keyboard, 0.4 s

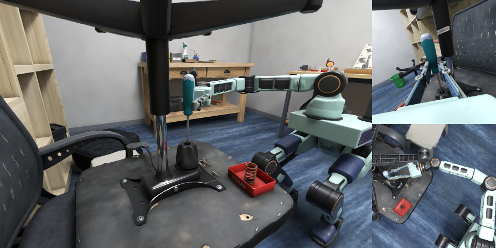R 10 115 495, -22 0 -98, -98 -2 22, 21. Base. Camera 886, 0 33 94, 100 0 0

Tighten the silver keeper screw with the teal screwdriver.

> d5 s3 e20 x21
